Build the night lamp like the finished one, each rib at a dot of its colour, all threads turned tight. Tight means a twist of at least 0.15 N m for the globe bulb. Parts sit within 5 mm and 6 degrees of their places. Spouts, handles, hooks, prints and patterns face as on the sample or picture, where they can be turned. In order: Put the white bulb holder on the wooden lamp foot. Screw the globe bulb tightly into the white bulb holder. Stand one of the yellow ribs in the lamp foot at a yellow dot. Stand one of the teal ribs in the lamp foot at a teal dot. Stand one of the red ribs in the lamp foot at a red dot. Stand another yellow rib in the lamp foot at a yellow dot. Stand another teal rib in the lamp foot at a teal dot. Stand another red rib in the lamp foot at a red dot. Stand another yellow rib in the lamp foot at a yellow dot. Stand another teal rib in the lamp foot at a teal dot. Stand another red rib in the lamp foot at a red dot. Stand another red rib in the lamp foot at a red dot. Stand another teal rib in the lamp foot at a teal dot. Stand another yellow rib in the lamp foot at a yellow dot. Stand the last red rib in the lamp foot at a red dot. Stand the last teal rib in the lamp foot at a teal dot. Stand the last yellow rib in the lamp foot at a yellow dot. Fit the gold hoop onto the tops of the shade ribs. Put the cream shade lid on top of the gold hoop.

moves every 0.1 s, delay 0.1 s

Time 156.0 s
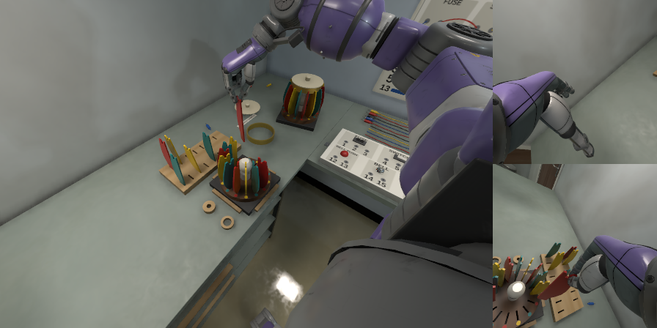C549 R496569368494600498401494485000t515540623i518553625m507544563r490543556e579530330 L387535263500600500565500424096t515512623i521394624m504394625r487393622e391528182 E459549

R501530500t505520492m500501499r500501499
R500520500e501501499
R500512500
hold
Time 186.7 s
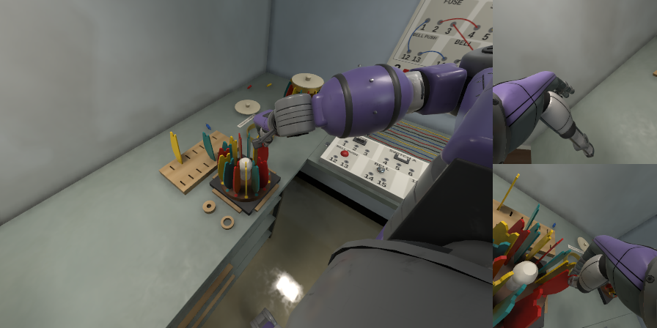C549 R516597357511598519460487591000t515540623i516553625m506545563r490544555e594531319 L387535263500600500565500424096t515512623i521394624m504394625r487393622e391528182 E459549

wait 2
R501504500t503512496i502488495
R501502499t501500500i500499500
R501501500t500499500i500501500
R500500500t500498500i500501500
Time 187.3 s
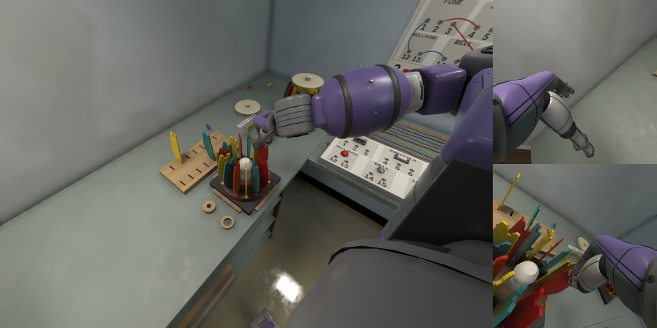C549 R516597357511598518459487591000t515539624i516554626m506545563r490544555e594531319 L387535263500600500565500424096t515512623i521394624m504394625r487393622e391528182 E459549

R500495500t500498500i500502500
R499488500500499500500t500498500
R497479501500496499500t500497500i499503500
R493475502500491499500t500498500
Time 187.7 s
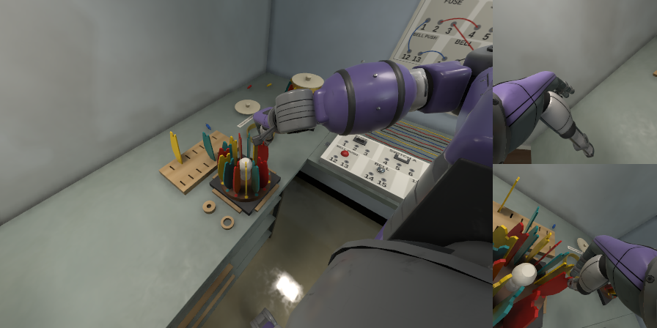C549 R516593357511598518458488590000t514537624i516556626m506545563r490544555e594531318 L387535263500600500565500424096t515512623i521394624m504394625r487393622e391528182 E459549

R486480504500484498500i500503500m500500502r500498503
R480489506500477498500m500499506r500499505
R475496508501471498500i500502500m500499504r500499505
R471498509501466497500t501499501m500498505r500499506
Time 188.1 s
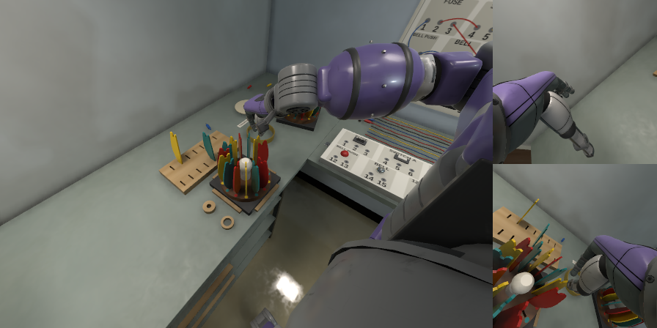C549 R509586359508597521435489575001t514535624i516559626m506544567r490542559e595530317 L387535263500600500565500424096t515512623i521394624m504394625r487393622e391528182 E459549

R470500508501465497500m500499504r500499505
R471501508502466497500m500499504r500499504
R472501509503466498500
R471500510503465498500m500500502r500499501
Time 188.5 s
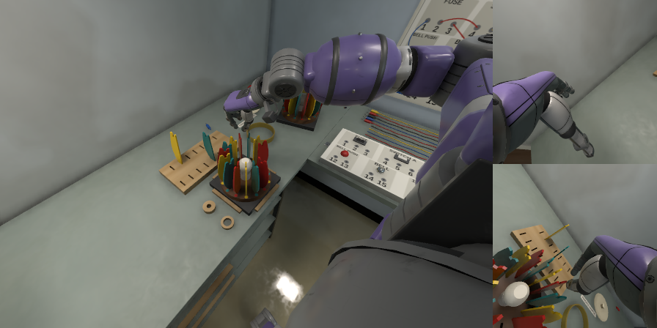C549 R496586363501597526406492532002t515534625i516560626m506543572r490541565e590530322 L387535263500600500565500424096t515512623i521394624m504394625r487393622e391528182 E459549

R472500510503465498500m500501502e474498518
R471500509503465499500
R470499509504465500500
R471501509504465500500
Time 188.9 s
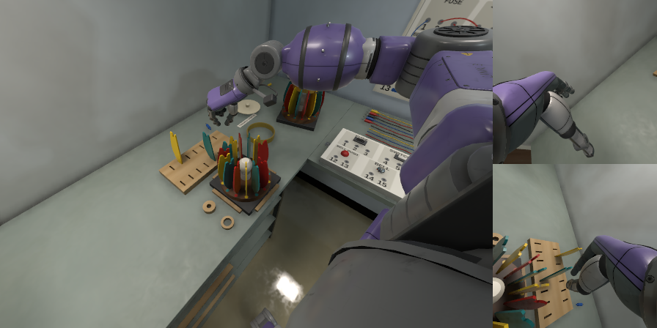C549 R483586368489596527402494480002t515534625i516560626m506543574r490540566e579530329 L387535263500600500565500424096t515512623i521394624m504394625r487393622e391528182 E459549

R473501509503467500500
R474502508503469500500
R480506506503476501500
R486512504502483501500
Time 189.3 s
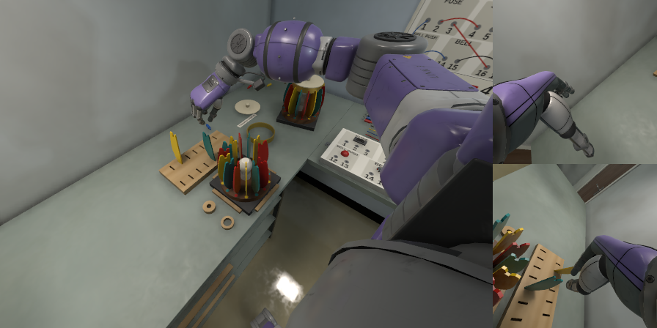C549 R471586371476594523422496437002t515534625i516560626m506544574r490540566e561533336 L387535263500600500565500424096t515512623i521394624m504394625r487393622e391528182 E459549

R493518503501491500500
R498523501e491507501
R500523501501499500500e496506500
R500521500t500504500i500496500
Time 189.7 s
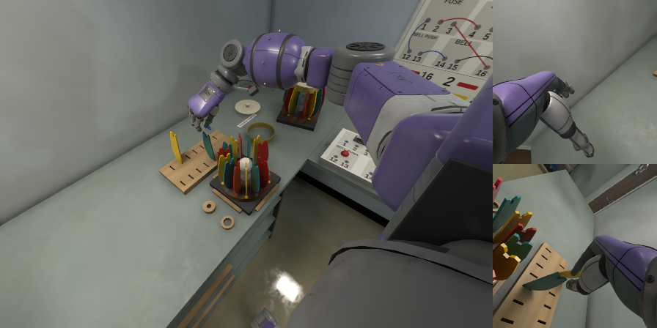C549 R468595372473594521430496428002t515534625i516560626m506544574r490540566e552537338 L387535263500600500565500424096t515512623i521394624m504394625r487393622e391528182 E459549

R500515500t500506500i500494500
R500508500t500506500i501494500
R501504500t500506499i501494499
Rt500507497i501493497
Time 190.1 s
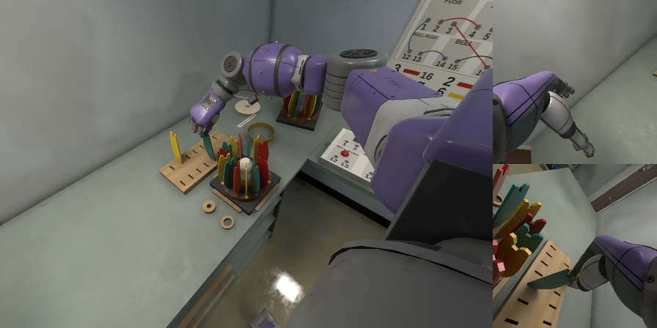C549 R468600372473594521431496428000t515539625i516555626m506544574r490540566e551540338 L387535263500600500565500424096t515512623i521394624m504394625r487393622e391528182 E459549

Rt502514494i503485493m500500497r500501498
Rt503522490i504478489r500500497
R499499500i504478490m500500497r500500497
R499494499m500500497r500500497
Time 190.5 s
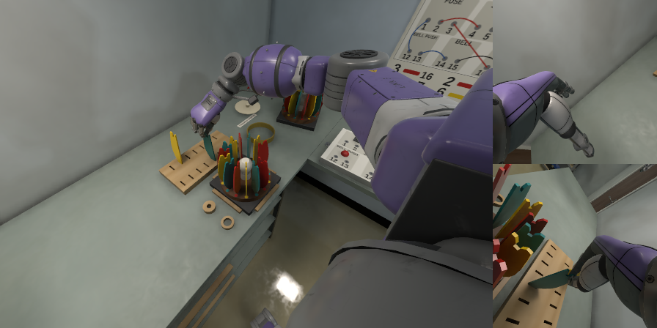C549 R468600372473594521431496428000t515541624i518553625m506544571r490541563e551540338 L387535263500600500565500424096t515512623i521394624m504394625r487393622e391528182 E459549

R499486499m500500497r500500497
R498474498m500500497r500500497
R497462497m500500497r500500497
R498452496499502500500e506478501
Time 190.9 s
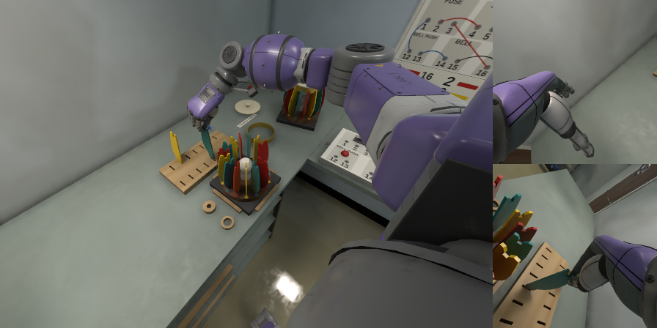C549 R467592371473594521431496428000t515540624i516553625m506544568r490540560e552538338 L387535263500600500565500424096t515512623i521394624m504394625r487393622e391528182 E459549

R500446495499505500500m500500497r500501498e509475500
R506443493500511500500e519475497
R512443491500518501500e530477493
R520445489499526501500t504522491m500501498r500501499e539479488
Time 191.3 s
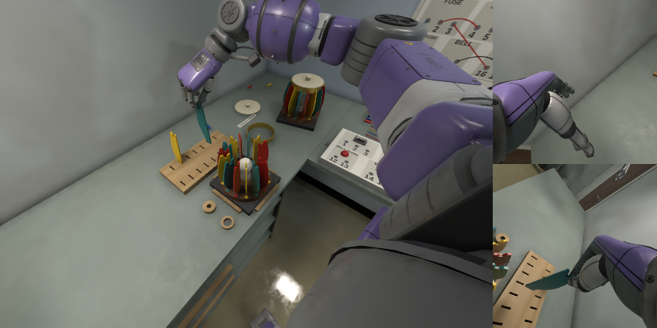C549 R468569369476594525422496437000t515540624i516553625m506544565r490541557e557528338 L387535263500600500565500424096t515512623i521394624m504394625r487393622e391528182 E459549

R525451488498532501500e540483485
R527461488499535502500e539488483
R528474488499536502500r500501499e534493483
R530485490499537502500
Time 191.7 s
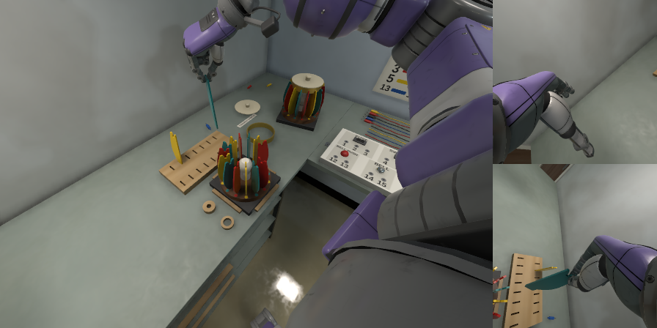C549 R480549364487594533402494480000t515541624i516553625m506545563r490542557e574520331 L387535263500600500565500424096t515512623i521394624m504394625r487393622e391528182 E459549

R531493491499537502500
R531500491499536502500
R531499492500537502500
R531500492501537501500
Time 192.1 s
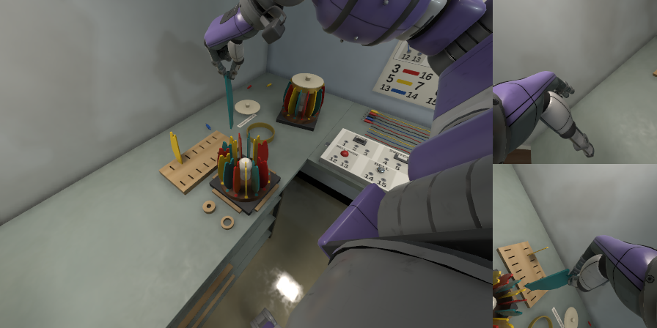C549 R494547360503594535406491534000t515541624i516553625m506545563r490543556e586521325 L387535263500600500565500424096t515512623i521394624m504394625r487393622e391528182 E459549

R530500493501537501500
R531500493500537501500
R531500493500536500500
R531502493501537500500
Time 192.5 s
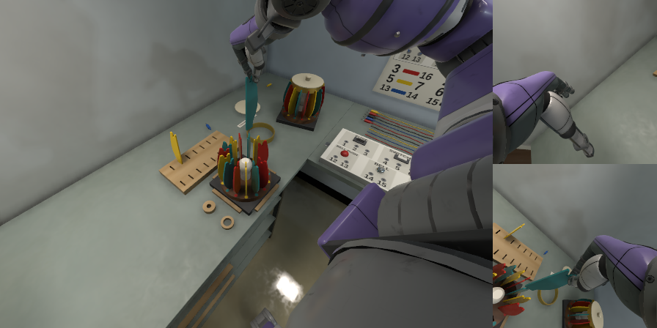C549 R508547357519593530438488578000t515541624i516553625m506545563r490543556e588522323 L387535263500600500565500424096t515512623i521394624m504394625r487393622e391528182 E459549

R530506493501536500500
R527514494500532499500
R522523495500527499500e495500505
R515534497500518499500e497503502
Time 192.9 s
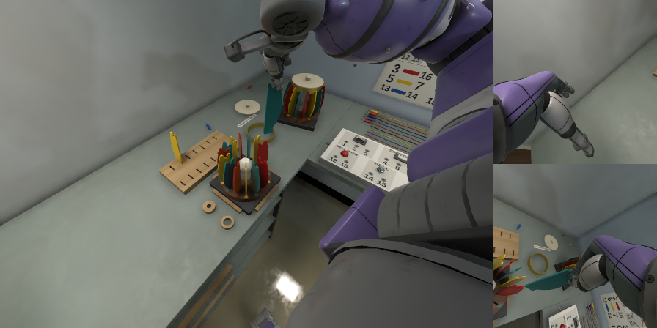C549 R521551354531593519483486597000t515541624i516553625m506545563r490543556e585521325 L387535263500600500565500424096t515512623i521394624m504394625r487393622e391528182 E459549

R509542499500511499500
R504545500
R501546500
R500540500
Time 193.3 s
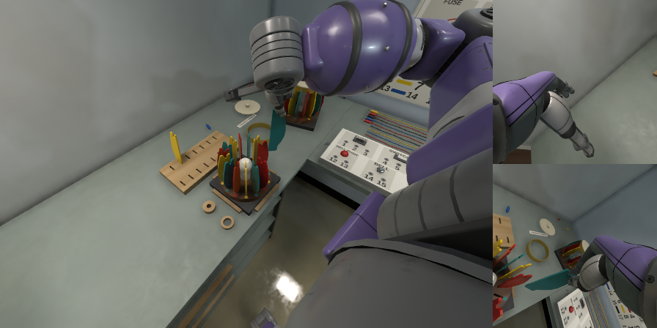C549 R525569353534593515497485599000t515541624i516553625m506545563r490543556e585525326 L387535263500600500565500424096t515512623i521394624m504394625r487393622e391528182 E459549

R500535499
R500525500t505522490i504479490
R500515500
R500506500
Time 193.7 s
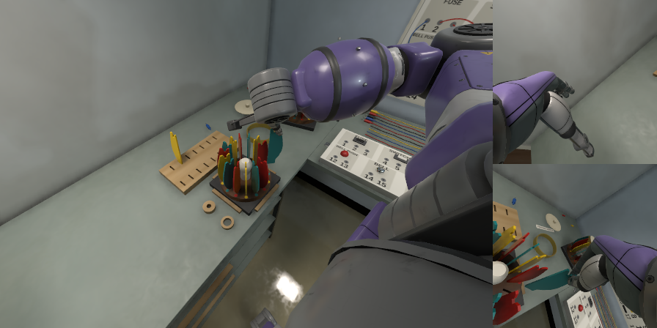C549 R525582353534593515497486599000t515541624i517553625m506545563r490543556e584528326 L387535263500600500565500424096t515512623i521394624m504394625r487393622e391528182 E459549

hold
R500500500
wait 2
R498501498
R494502496
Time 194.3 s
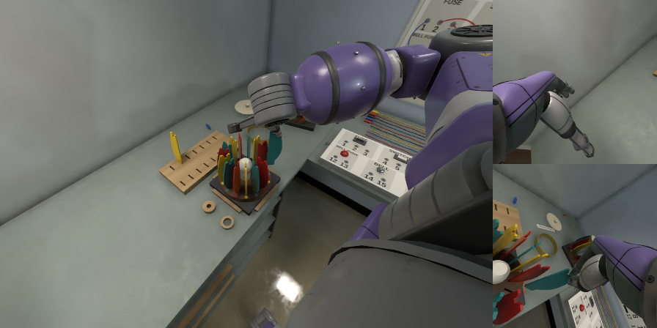C549 R525583353534593515497486599000t515541624i517554625m506545563r490543556e584529327 L387535263500600500565500424096t515512623i521394624m504394625r487393622e391528182 E459549

R490504493
R488506491
R489508492e485499509
R492509495
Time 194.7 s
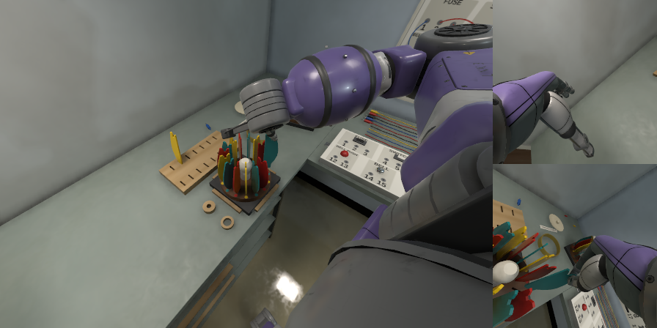C549 R521585350534593515496486599000t515541624i517554625m506545563r490543556e579529329 L387535263500600500565500424096t515512623i521394624m504394625r487393622e391528182 E459549

R496510497
R499511499
R500511500
R500511500
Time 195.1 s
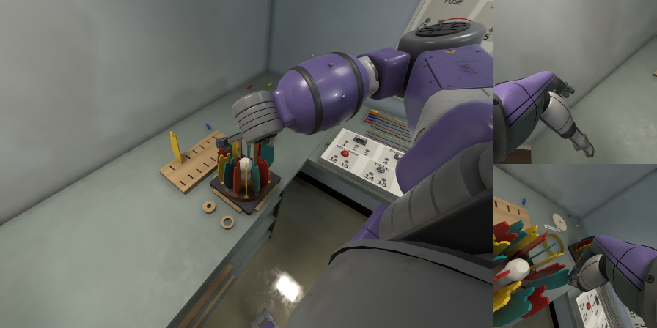C549 R519589349534593515497486599000t515541624i517554625m506545563r490543556e575530331 L387535263500600500565500424096t515512623i521394624m504394625r487393622e391528182 E459549

R499508500
R500505500
R500503500t505521491
hold
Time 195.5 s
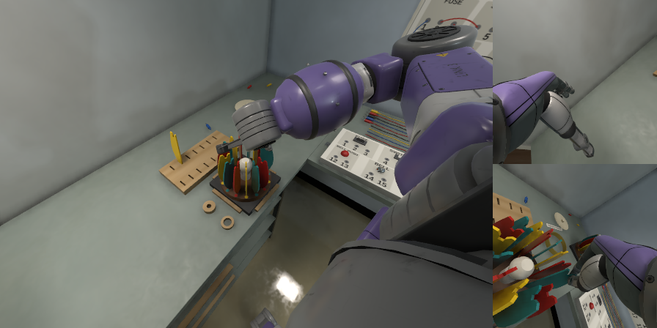C549 R519592349534593515496486599000t515541624i517554625m506545563r490543556e575531332 L387535263500600500565500424096t515512623i521394624m504394625r487393622e391528182 E459549

hold
R501502500t505522490i504478489
R501504501499500501500
R501507502
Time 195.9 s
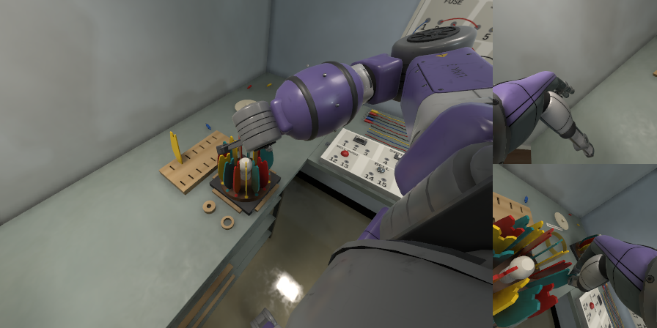C549 R519593349534593515496486599000t515541624i517553625m506545563r490543556e575531332 L387535263500600500565500424096t515512623i521394624m504394625r487393622e391528182 E459549

R501509502498500500500
R501511502
R501511503498500500500
R500509502t506523490i504477489
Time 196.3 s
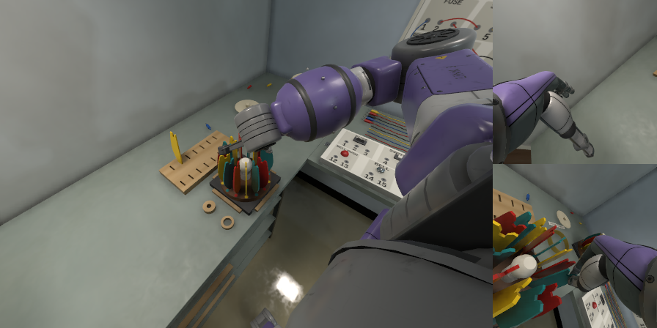C549 R519596350533593513497488599000t515541624i516554625m506545563r490543556e575532331 L387535263500600500565500424096t515512623i521394624m504394625r487393622e391528182 E459549

R500507501
hold
hold
hold
R500504500t503511496i501488495
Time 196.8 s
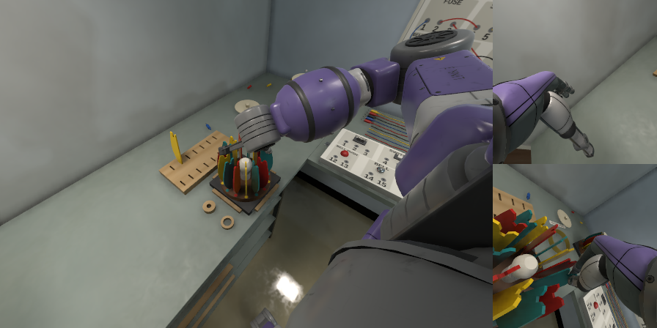C549 R519597350533594512497488599000t515541624i517554625m506545563r490543556e575532331 L387535263500600500565500424096t515512623i521394624m504394625r487393622e391528182 E459549

R500503500t501500500i500499500
R500501500t500499500i500501500
R501499500499499500500t501498500i501501500
R500493500t500498500i500501500
R497486500500497500500t500498500i500502500
R490473502500491500500t500497500i500503500
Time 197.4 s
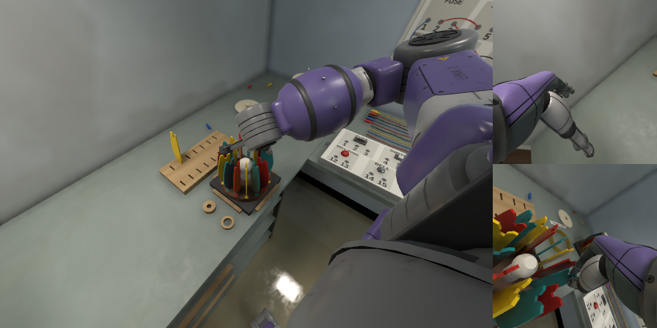C549 R519596350533594511496489599000t515538624i517556626m506545563r490543556e576532331 L387535263500600500565500424096t515512623i521394624m504394625r487393622e391528182 E459549

R482462505501485500500m500500501e505485498
R472460507501476501500t500498500i499502500m500501504r500498505
R463464509501468501500t500498500m500500505r500497506
R459475510501464500500m500497506r500497507
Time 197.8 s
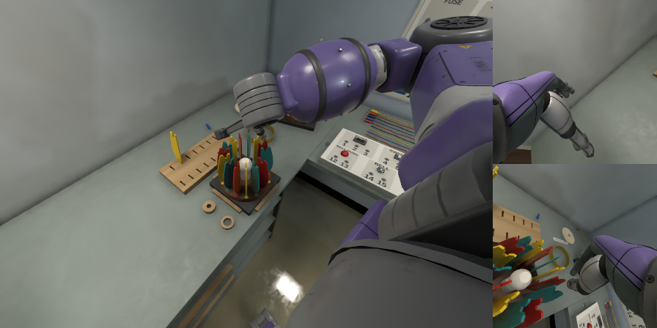C549 R511581352529594520473488596001t515536624i517559626m506545564r490543557e578527330 L387535263500600500565500424096t515512623i521394624m504394625r487393622e391528182 E459549

R458486512501462501500m500499506r500499505
R457495512501461502500r500500504
R458499512501462502500m500501503
R457501513501461502500m500500502e494497503
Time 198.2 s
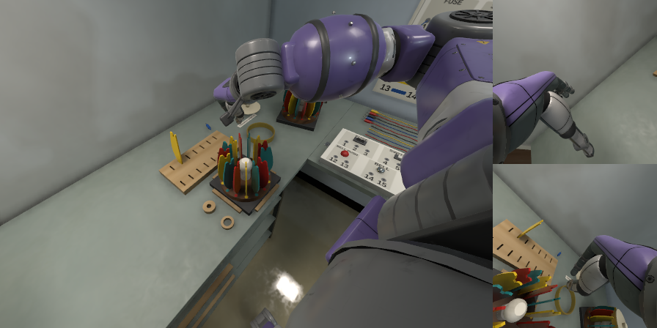C549 R492574357514593533427487567002t515534624i516560626m506544572r490540564e579525329 L387535263500600500565500424096t515512623i521394624m504394625r487393622e391528182 E459549

R458502513500462502500
R461501512500464502500m500500501
R465502511500467502500
R467501512500470502500
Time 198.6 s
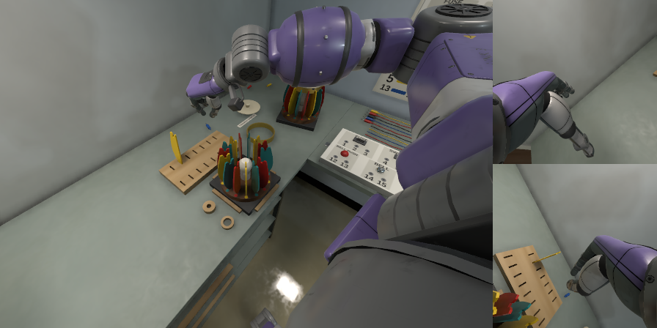C549 R474574363493593535403486518002t515534624i516560626m506544574r490540566e574524332 L387535263500600500565500424096t515512623i521394624m504394625r487393622e391528182 E459549

R468500512500472502500
R468500512500473502500e467514511
R467503511500471501500e458526511
R465506511499468501500
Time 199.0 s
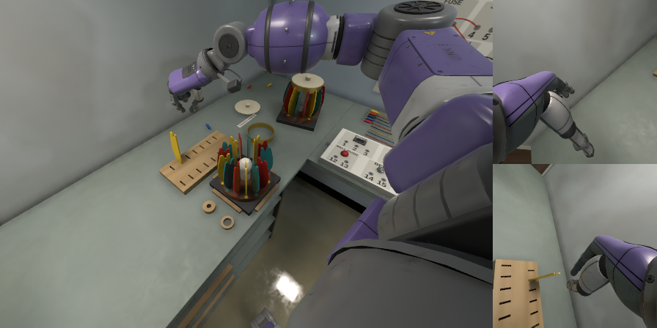C549 R459574368477593528404483476002t515534624i516560626m506544574r490540566e561525337 L387535263500600500565500424096t515512623i521394624m504394625r487393622e391528182 E459549

R466511511499470502500
R471520510500474502500
R478528508500480501500
R487532505500488501500
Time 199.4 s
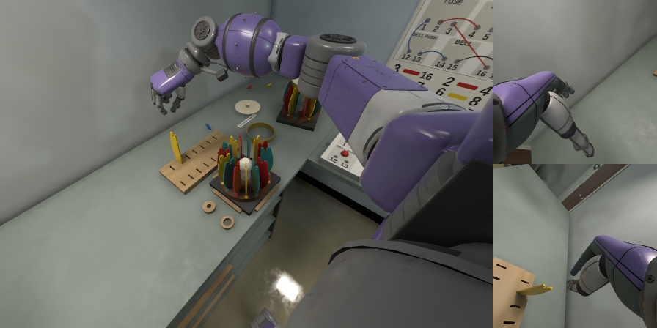C549 R444579371465593513424481438002t515534624i516560626m506544574r490540566e536536339 L387535263500600500565500424096t515512623i521394624m504394625r487393622e391528182 E459549

R495531503501495500500
R499525502
R500514502501500500500
R501506501
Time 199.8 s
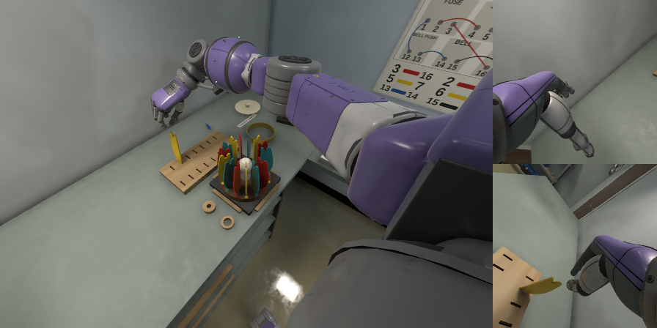C549 R440591372463593509432480429002t515534624i516560626m506544574r490540566e522542336 L387535263500600500565500424096t515512623i521394624m504394625r487393622e391528182 E459549

hold
hold
R500500501
hold
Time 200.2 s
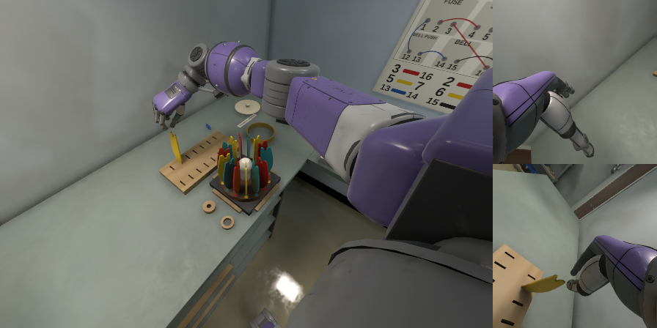C549 R441593372463593509432480429002t515534624i516560626m506544574r490540566e522543336 L387535263500600500565500424096t515512623i521394624m504394625r487393622e391528182 E459549

R500502500
R501504501
R501508501
R501510501
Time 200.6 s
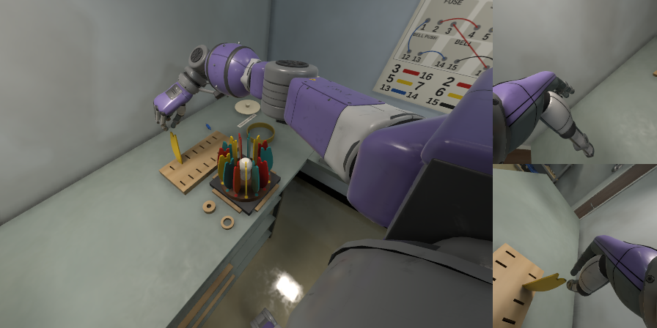C549 R441594373463593510432480429002t515534624i516560626m506544574r490540566e521543336 L387535263500600500565500424096t515512623i521394624m504394625r487393622e391528182 E459549

R500512500
R500513499i500498500
R500512499t500504501i500494500
R500508500
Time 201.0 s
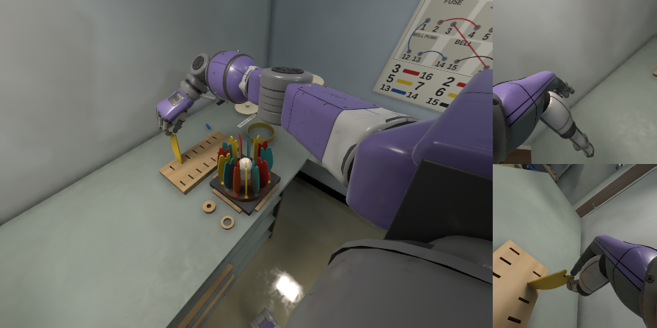C549 R441600373463593509432480429001t515534624i516559626m506544574r490540566e520546335 L387535263500600500565500424096t515512623i521394624m504394625r487393622e391528182 E459549

R499504500t500505500i500493499
Rt501506499i501495499
Rt501507498i501493498
Rt502515494i503485494m500500497r500501498
Rt503522490i505477489r500500497
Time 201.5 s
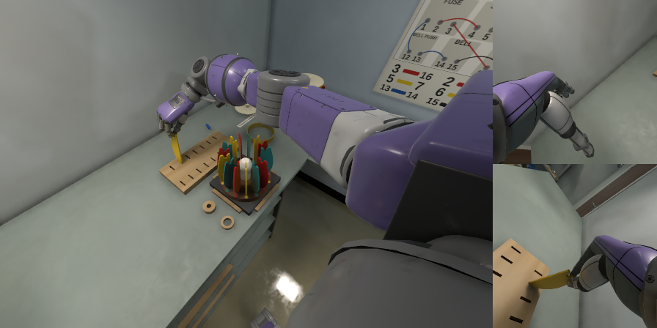C549 R441601373463593509432480429000t515539625i516554626m506544574r490540566e519547334 L387535263500600500565500424096t515512623i521394624m504394625r487393622e391528182 E459549

R500496500t502522490i504477489m500500497r500500497
R501490500t503523490m500500497r500500497
R502479501500501501500m500500497r500500497e512487506
R504468501500502500500m500500497r500500497e518482508
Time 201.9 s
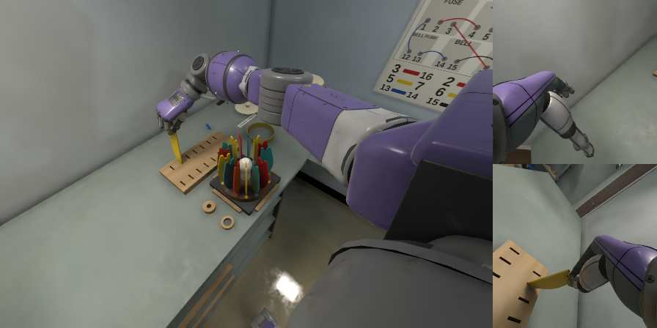C549 R441598373463592510432480429000t515539624i517552625m506544570r490541562e520546334 L387535263500600500565500424096t515512623i521394624m504394625r487393622e391528182 E459549

R509458500500507500500m500500497r500500497e534479511
R515453497500512500500
R522450495500518500500m500500497r500501498
R528452491500524499500
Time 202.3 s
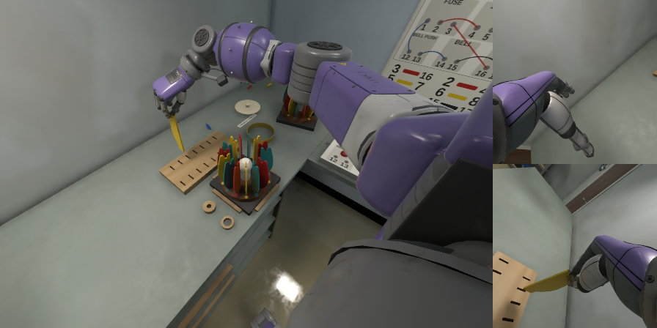C549 R446580373465593515423481439000t515539624i517552625m507544566r490541558e534537339 L387535263500600500565500424096t515512623i521394624m504394625r487393622e391528182 E459549

R532451488500529499500m500500497r500501498
R533452486499530500500e556466489
R534451485499533500500
R534461484499534499500m500501499r500502499
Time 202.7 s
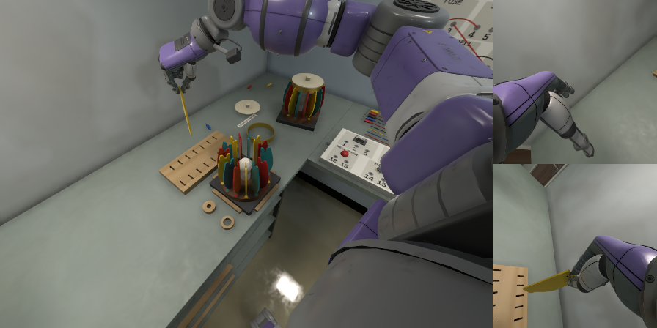C549 R461558369476593529404482478000t515539624i517552625m507544563r490542556e561524337 L387535263500600500565500424096t515512623i521394624m504394625r487393622e391528182 E459549

R535470484499535499500
R534482485499535499500
R534491486499536499500
R533496486499536499500
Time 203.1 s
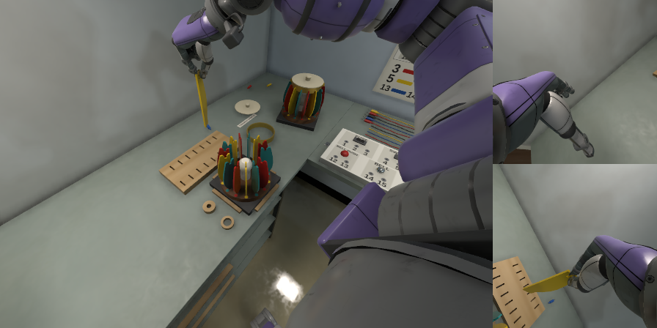C549 R476547362494593537406483529000t515540624i517552625m507545562r490544555e575517331 L387535263500600500565500424096t515512623i521394624m504394625r487393622e391528182 E459549

R534499485499537498500
R534500486499537498500
R535501486499537498500e491489503
R534501486499536498500
